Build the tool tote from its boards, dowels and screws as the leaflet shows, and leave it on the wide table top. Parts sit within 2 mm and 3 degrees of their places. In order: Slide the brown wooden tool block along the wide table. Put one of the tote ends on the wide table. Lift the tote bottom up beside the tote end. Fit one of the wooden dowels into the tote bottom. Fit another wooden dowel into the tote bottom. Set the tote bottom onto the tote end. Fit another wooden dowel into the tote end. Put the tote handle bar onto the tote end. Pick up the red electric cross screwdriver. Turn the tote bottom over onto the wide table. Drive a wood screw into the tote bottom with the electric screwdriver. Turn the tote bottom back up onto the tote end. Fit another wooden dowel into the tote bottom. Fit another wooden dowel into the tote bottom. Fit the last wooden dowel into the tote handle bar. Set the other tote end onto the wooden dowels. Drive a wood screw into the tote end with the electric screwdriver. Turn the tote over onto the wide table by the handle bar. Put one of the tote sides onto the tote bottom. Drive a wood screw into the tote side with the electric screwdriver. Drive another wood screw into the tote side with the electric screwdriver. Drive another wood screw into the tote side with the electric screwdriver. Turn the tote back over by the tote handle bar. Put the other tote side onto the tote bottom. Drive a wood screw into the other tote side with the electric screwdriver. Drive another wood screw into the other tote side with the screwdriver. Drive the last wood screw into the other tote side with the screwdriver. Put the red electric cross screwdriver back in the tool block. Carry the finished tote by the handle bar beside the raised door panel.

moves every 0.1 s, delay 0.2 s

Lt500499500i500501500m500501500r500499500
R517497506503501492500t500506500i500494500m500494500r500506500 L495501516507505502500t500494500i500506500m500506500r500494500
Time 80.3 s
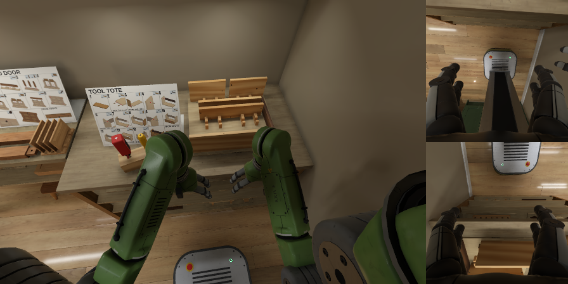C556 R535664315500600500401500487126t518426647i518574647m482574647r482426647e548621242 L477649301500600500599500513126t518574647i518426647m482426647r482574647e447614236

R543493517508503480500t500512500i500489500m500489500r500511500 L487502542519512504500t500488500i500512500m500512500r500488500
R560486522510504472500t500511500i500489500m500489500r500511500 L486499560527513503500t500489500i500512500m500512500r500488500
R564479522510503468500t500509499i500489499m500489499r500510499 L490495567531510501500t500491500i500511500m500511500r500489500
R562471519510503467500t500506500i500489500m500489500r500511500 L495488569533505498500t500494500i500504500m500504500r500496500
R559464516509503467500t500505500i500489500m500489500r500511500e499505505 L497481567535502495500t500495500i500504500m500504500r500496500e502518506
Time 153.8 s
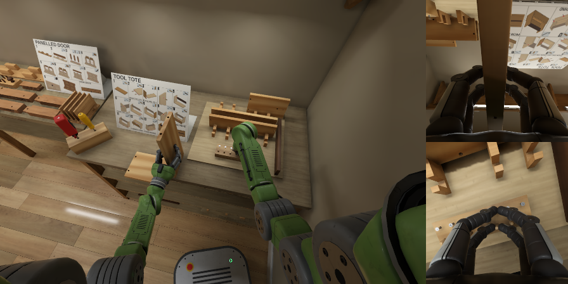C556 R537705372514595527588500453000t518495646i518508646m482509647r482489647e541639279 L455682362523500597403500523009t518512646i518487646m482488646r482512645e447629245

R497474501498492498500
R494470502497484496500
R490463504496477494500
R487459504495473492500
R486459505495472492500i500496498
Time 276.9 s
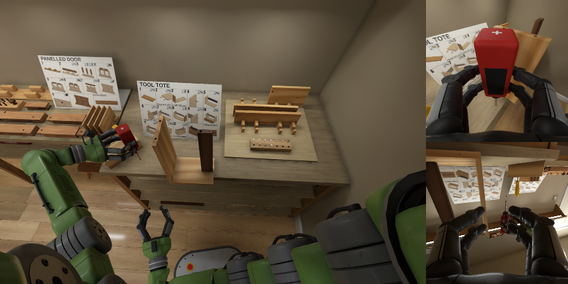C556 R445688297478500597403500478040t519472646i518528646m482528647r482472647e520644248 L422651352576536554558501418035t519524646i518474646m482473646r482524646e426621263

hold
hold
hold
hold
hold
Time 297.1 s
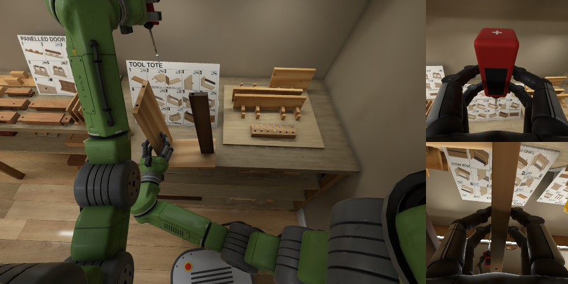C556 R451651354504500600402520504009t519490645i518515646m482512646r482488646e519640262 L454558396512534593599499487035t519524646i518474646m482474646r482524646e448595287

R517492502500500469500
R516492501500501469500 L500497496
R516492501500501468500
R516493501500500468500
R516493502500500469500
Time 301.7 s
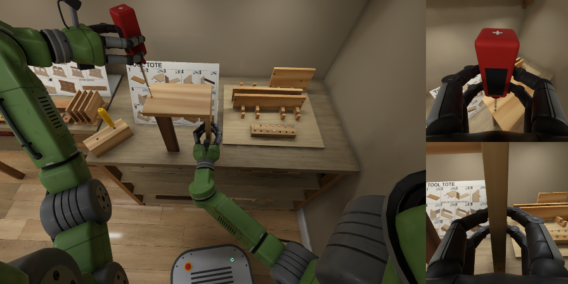C556 R495647364505500600600501495009t518489645i518514645m482514646r482489646e548636249 L450569369563534569574500433035t518524646i518474646m482473646r482524646e431602277

L500508497
L500507497
L500505498
hold
hold
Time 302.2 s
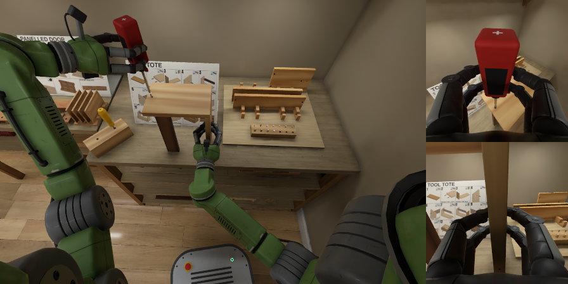C556 R495647364505500600600501495009t518489645i518514645m482514646r482489646e548636249 L450574369563534569574500433035t518525646i518474646m482473646r482524646e432606275

Ri500453463m500451461
hold
hold
L501502501500500501500
L501503502
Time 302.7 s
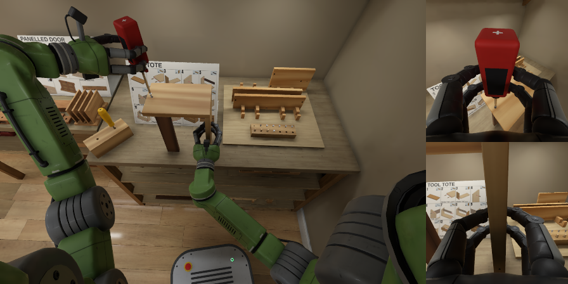C556 R495647364505500600600501495009t518489645i518514645m482514646r482489646e548636249 L449574369563534569574500433035t518524646i518474646m482473646r482524646e432606275

L500505502
L499508501
L499509500
L499509500
L499510501
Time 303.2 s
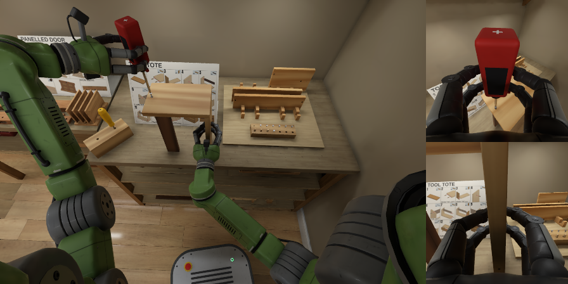C556 R495647364505500600600501495009t518489645i518514645m482514646r482489646e548636250 L450574370563534570574501433035t518525646i518474646m482474645r482524646e432606275

hold
Lt500462480i500551468m500550470r500451469
hold
L499510502
hold
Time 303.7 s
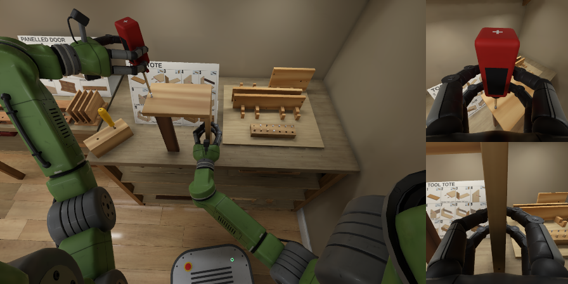C556 R495647364505500600600501495009t518489645i518514645m482514646r482489646e547636250 L450575370563534570574501433035t519524646i518474646m482474645r482524646e432607275

hold
hold
hold
hold
hold
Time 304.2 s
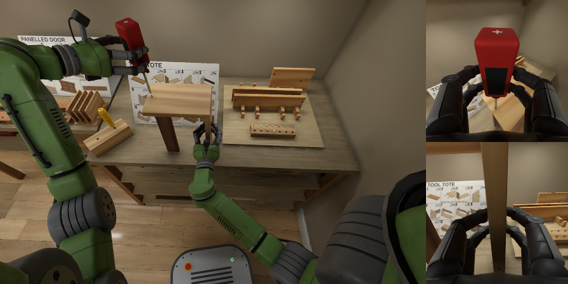C556 R495647364505500600600501495009t518489645i518514645m482514646r482489646e547636250 L450575370563534570574501433035t519524646i518474646m482474645r482524646e432607275

hold
hold
hold
hold
L499507501499501500500
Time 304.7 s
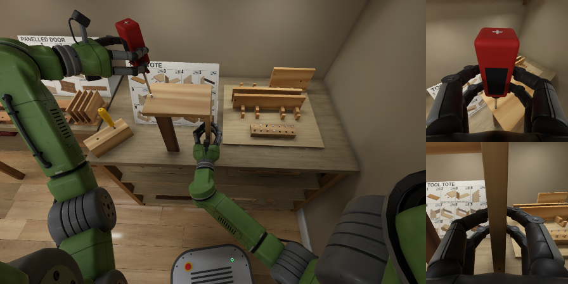C556 R495647364505500600600501495009t518489645i518514645m482514646r482489646e548636250 L450575370563534570574501433035t519524646i518474646m482474645r482524646e432607275

hold
hold
hold
L500507500
hold
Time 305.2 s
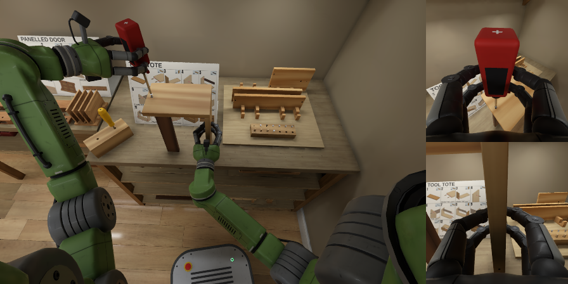C556 R495647364505500600600501495009t518489645i518514645m482514646r482489646e548636250 L450576370563534570574501433035t519524646i518474646m482474645r482524646e432607275

Rt501532479i499453462m499451461r499545464 L499508501
hold
hold
hold
L500508501
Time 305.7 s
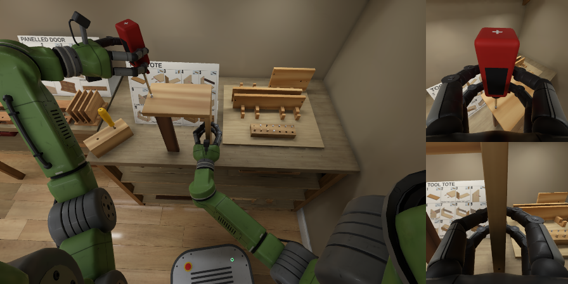C556 R495647364505500600600501495009t519489645i518513645m482514646r482489646e548636250 L450576370563533570574501433035t519524646i518474646m482474645r482524646e432607275

hold
L499508501
L499508501
hold
hold
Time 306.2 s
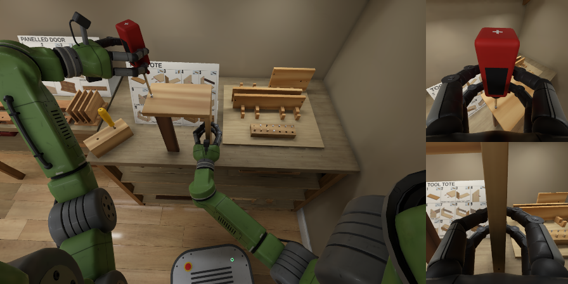C556 R495647364505500600600500495009t519489645i518513645m482514646r482489646e548636250 L450576370563533570574501433035t519524646i518474646m482474645r482524646e432608275

L499509501
hold
hold
hold
hold
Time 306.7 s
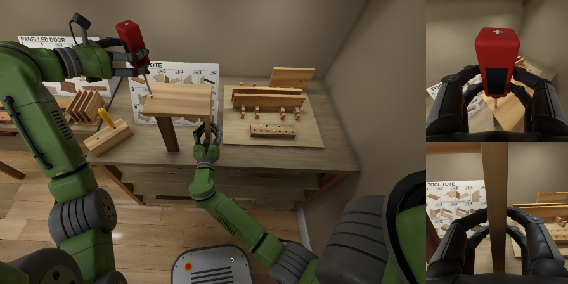C556 R495647364505500600600501495009t519489645i518513645m482514646r482489646e548636250 L450576370563533570574501433035t519524646i518474646m482474645r482524646e432608275

L500509501
hold
L499509501
hold
L499509502
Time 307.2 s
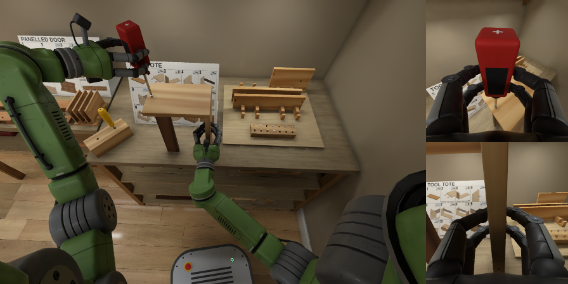C556 R495647364505500600600501495009t519489645i518513645m482514646r482489646e548636250 L450576370563533570574501433035t519524646i518474646m482474645r482524646e432608274

hold
L500509501
L500510501
hold
hold
